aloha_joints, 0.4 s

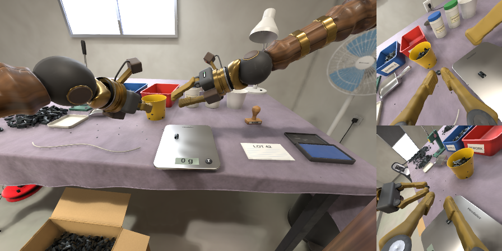R joints 125 76 25 123 -28 13 164, 484 -291 917, 76 47 -45, 3 -72 -70, 22. L joints 65 3 99 80 -144 -36 20, 542 -202 896, 49 -72 -50, -87 -47 -17, 9. Torso joints 373. Camera 159 -58 1044, 68 -56 -48, -63 -77 1
[1.131, 0.054, 1.730, 1.388, -2.511, -0.631, 0.353, 0.09, 2.184, 1.330, 0.428, 2.148, -0.491, 0.226, 2.869, 0.22, 0.373]

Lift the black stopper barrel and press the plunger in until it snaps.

[1.154, 0.051, 1.720, 1.378, -2.520, -0.717, 0.387, 0.00, 2.190, 1.057, 0.361, 2.303, -0.030, 0.747, 2.613, 0.22, 0.374]
